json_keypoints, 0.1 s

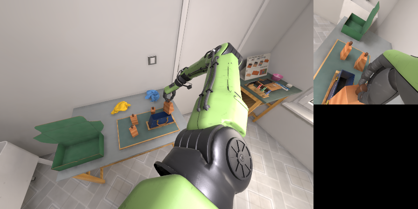R 394 -531 314, -2 0 -100, 67 74 -1, 7, tips 15 35 124, 25 60 125, 6 54 125, -10 43 56. Base. Head -49 49. Camera 101 -60 881, 44 -49 -75, -75 -66 0
{"arm": {"points": [396.1, -531.7, 434.0, 384.5, -541.3, 314.2, 402.7, -521.3, 313.8], "thumb": [15.4, 34.9, 123.9], "index": [24.5, 59.9, 125.4], "middle": [5.7, 54.0, 124.7], "ring": [-10.0, 43.0, 55.7]}, "base": [0.0, 0.0, 0.000], "head": [-0.850, 0.850]}

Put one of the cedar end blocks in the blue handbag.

{"arm": {"points": [410.7, -528.4, 433.2, 396.4, -531.9, 313.7, 411.8, -519.2, 313.2], "thumb": [18.4, 48.9, 118.9], "index": [21.9, 47.7, 121.0], "middle": [6.7, 52.0, 124.7], "ring": [-10.0, 43.1, 55.7]}}
